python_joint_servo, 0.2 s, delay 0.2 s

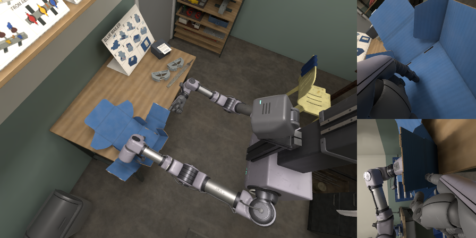R joints 21 31 82 122 -90 55, 491 -217 943, -41 81 43, 64 59 -50, 0, tips 33 78 96, 30 144 97, 5 40 64, -11 38 59, -27 35 56. L joints 59 -12 43 31 -90 -80, 663 34 835, 9 -3 -100, 3 100 -3, 67, tips 15 11 123, 25 -99 126, 5 -44 74, -11 -40 66, -27 -37 59. Torso joints 357. Base. Camera 442 306 1940, 3 -43 -90, -95 -29 10
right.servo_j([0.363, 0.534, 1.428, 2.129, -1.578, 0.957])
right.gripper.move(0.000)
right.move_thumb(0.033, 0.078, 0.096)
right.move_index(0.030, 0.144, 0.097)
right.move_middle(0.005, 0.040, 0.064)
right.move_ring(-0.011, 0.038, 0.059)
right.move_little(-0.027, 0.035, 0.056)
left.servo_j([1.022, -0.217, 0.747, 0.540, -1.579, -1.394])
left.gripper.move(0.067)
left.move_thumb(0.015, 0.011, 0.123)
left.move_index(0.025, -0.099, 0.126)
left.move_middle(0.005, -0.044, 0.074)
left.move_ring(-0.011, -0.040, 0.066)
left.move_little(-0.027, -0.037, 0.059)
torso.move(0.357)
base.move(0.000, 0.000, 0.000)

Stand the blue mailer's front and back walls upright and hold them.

right.servo_j([0.366, 0.533, 1.425, 2.127, -1.579, 0.958])
right.move_thumb(0.033, 0.077, 0.096)
right.move_index(0.030, 0.145, 0.094)
right.move_middle(0.005, 0.040, 0.063)
right.move_ring(-0.012, 0.038, 0.059)
right.move_little(-0.027, 0.036, 0.055)
left.servo_j([1.032, -0.223, 0.857, 0.539, -1.682, -1.328])
left.gripper.move(0.063)
left.move_thumb(0.015, 0.010, 0.123)
left.move_index(0.025, -0.097, 0.127)
left.move_little(-0.027, -0.037, 0.060)
